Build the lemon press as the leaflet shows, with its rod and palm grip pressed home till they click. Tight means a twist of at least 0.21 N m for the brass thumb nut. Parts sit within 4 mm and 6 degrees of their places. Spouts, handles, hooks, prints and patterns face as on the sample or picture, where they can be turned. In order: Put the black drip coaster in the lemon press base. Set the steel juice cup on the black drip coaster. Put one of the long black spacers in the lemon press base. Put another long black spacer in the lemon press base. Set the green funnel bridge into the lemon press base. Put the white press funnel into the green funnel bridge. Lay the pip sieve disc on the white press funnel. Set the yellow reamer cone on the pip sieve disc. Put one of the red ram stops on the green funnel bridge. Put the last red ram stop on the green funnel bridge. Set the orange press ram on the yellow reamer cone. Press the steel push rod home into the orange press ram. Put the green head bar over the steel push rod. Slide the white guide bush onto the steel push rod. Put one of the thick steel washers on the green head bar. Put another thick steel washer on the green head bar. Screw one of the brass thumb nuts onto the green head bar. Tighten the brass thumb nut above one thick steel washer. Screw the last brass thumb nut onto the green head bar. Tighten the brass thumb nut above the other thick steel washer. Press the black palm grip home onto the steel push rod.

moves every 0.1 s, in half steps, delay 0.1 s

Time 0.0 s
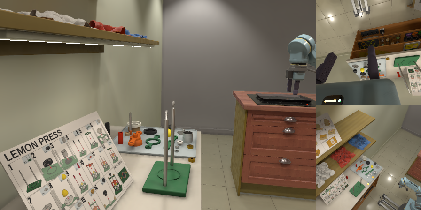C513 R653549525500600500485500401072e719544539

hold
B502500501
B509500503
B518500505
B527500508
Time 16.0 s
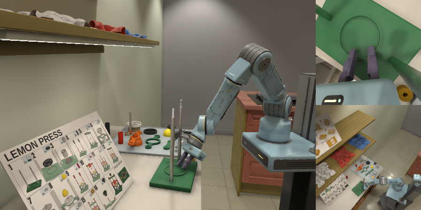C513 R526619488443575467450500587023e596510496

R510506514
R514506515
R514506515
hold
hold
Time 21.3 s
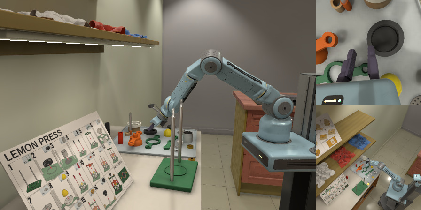C513 R491616599440577523535500593026e564517551

R483530513
R493524502
R499512497
hold
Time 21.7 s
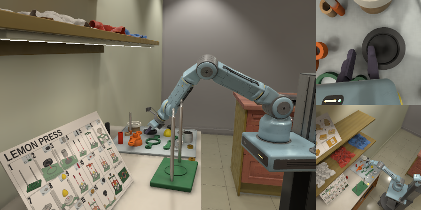C513 R488622602440577523535500594026e561523554

R500500500
hold
R500500500500500500482
hold
hold
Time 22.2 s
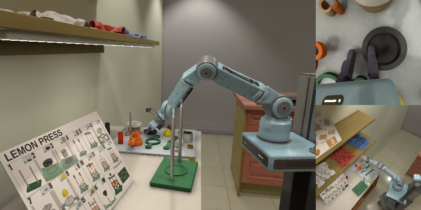C513 R488622602440577523535500594026e561523554

hold
R500500500500500500495
hold
hold
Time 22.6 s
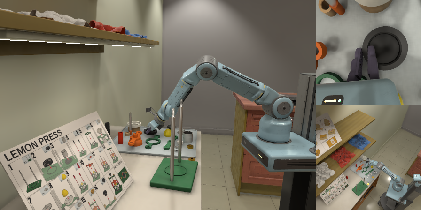C513 R488622602440577523535500594011e561523554

R500500500500500500504
R500498500
R501486498
R501470496
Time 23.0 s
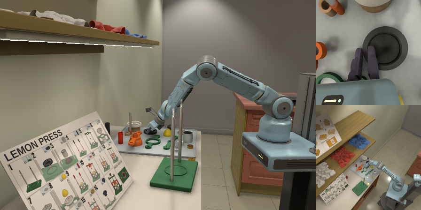C513 R488622602440577523535500594011e561523554

R509454486500496500500e525454513
R518448470501492498500
R535460444500488500500
R548484419500484500500
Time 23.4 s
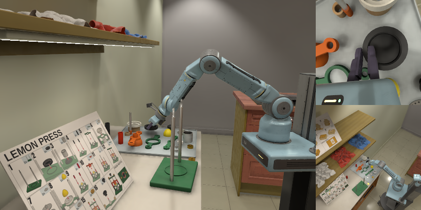C513 R490613599439577521533500595011e566514555

R553494408500482500500
R555494409500480500500
R557494411500480500500
R556496407500480500500
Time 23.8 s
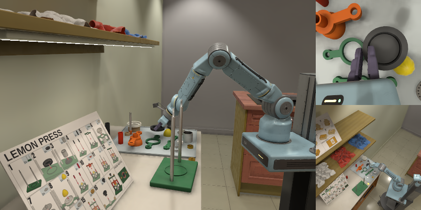C513 R501610580437577512519500598011e572508539

R555496409500482500500
R555496411501482498500
R555494409500480500500
R558496407500480500500
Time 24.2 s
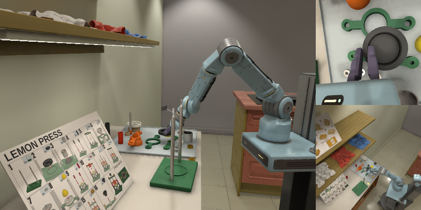C513 R513609560436577503505500600011e581504525

R557496409500480500500
R555494409500480500500
R555494409500482500500
R557496409500480500500
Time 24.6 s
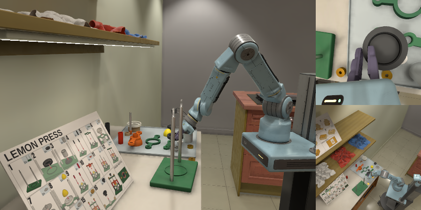C513 R526608539436576493489500599011e591500513

R557496409500480500500
R555494409500480500500
R556494407501480498500
R555496409501480498500
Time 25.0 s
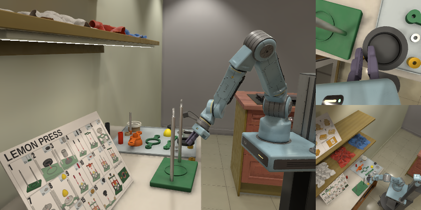C513 R538607519438576484475500597011e604497503

R550498407500480500500
R537500401500478500500
R512504399500476500500
R486510403498474499500
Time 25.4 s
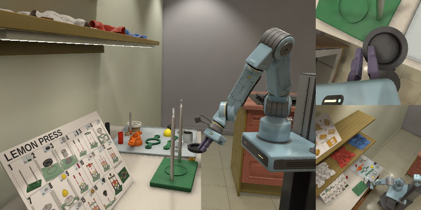C513 R549606498441577474459500591011e616496496

R457516412498474499500
R435520430500478500500
R428522449500482500500e434532510
R433524466500486500500e437530513
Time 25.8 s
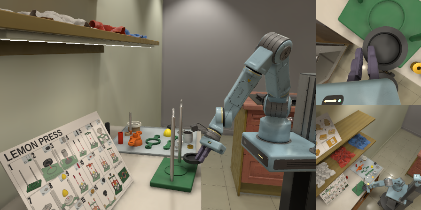C513 R541609479447577464443500582011e611501494

R450520486498492499500e451526509
R468516500e468518506
R484508503e484510503
Re496504501
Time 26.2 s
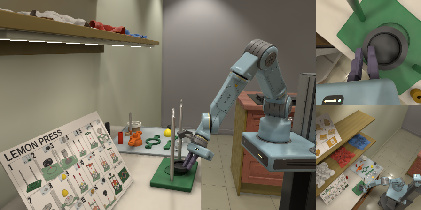C513 R530614474450577460438501578011e600506496

hold
hold
hold
R499500502501500503500
R496502501
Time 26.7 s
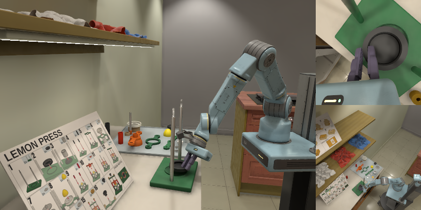C513 R529614474450577460438500579011e600507496

R491504501499500504500
R489504503496500505500
R491504503496500505500
R491506501499500504500
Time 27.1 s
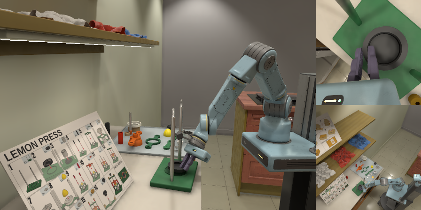C513 R527615474448575459438500578011e599509494

R493508502
R495510503499500502500
R497510503
R497510501499500502500
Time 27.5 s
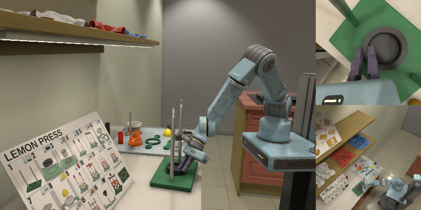C513 R526617475446574459438499578011e599511493

R497510501
R499514502
R499518502
R500500500
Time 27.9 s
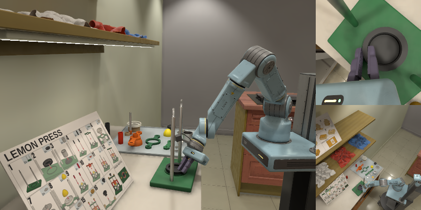C513 R526618475446573458438499578011e598512492

hold
R500498500
hold
hold
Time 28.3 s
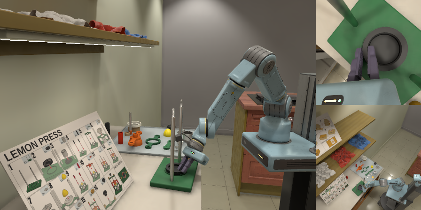C513 R526618475446573458438499578011e598512492

hold
R500498500500500500510
R502498501500500500509
R502500501
hold
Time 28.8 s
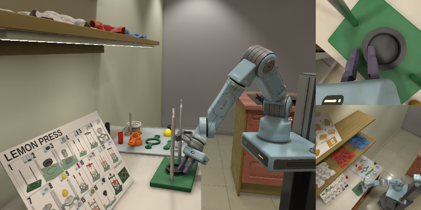C513 R526617475446573458438499578020e598512492

R497496501
R497484503
R502466507
R515446511
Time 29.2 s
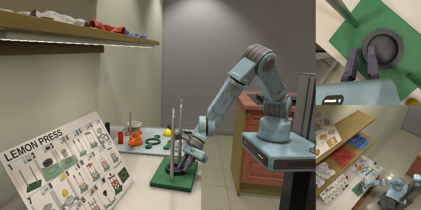C513 R526615476446573459438499578020e599511493

R529432520501500498500
R542422526
R548418533
R550416533503500499500
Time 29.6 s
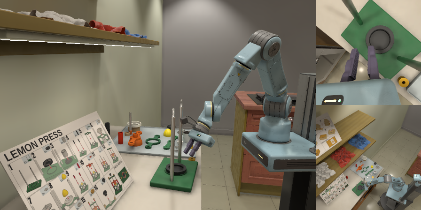C513 R533599480446574459438499578020e606497502

R552416534
R553418538501500498500
R546428551501500496500
R540442570
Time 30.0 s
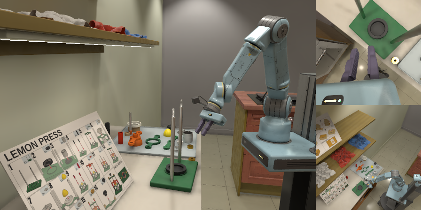C513 R544581489447574459438499578020e619481519

R533466585503500497500
R521492595
R507516599501502496500
R499532601501502496500
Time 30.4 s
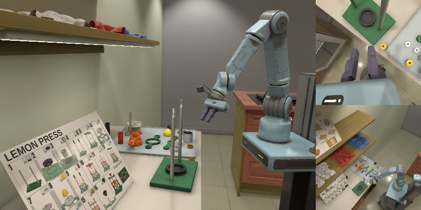C513 R550575508449576460438499578020e627472537

R495538597503500497500
R495540599503500497500
R495540597501500496500
R495540597501500496500
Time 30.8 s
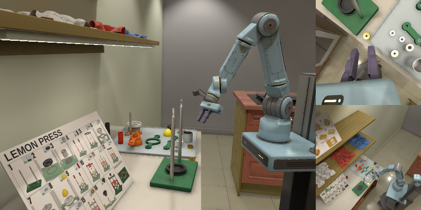C513 R550583530450578462438499579020e619474540

R493540599
R493540599503500497500
R495540597
R495538597503502499500
